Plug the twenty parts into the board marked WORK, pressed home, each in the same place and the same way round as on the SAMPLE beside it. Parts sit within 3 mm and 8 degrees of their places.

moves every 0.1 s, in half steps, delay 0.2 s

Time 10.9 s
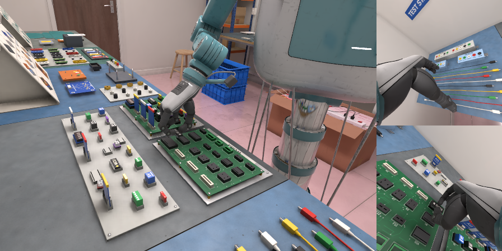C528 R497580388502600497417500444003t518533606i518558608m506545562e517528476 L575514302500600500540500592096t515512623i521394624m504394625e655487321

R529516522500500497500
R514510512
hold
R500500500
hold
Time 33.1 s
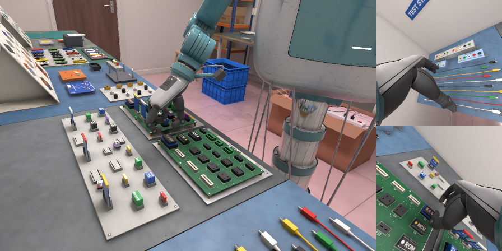C528 R488576384503600499421502439016t517524607i517568608m507543572e508526473 L575514302500600500540500592096t515512623i521394624m504394625e655487321

R494506492500494500500
hold
hold
hold
Rt500500501i499502502
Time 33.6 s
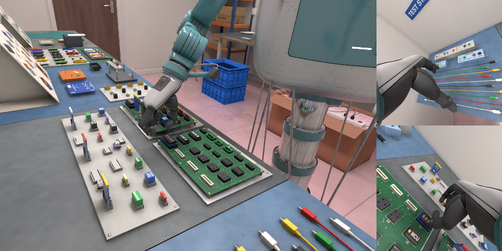C528 R486576380503600499426501432016t517525607i517568608m507544574e504525471 L575514302500600500540500592096t515512623i521394624m504394625e655487321

Rt500494508i498509510
Rt500481516i497523517
Rt500470516i499530514
Rt498469508i500524506
Rt498480501i501515499
Rt498490498
hold
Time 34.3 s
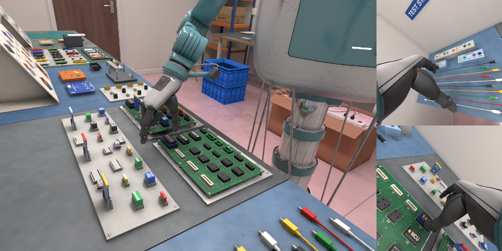C528 R486576380503600499426501432059t517497625i515599625m507544574e504525471 L575514302500600500540500592096t515512623i521394624m504394625e655487321

hold
hold
hold
R495496493500496500500t500510502i500489502
R489492485499490502500t500516502i500484502
R483488477499484502500t500516501i500484501
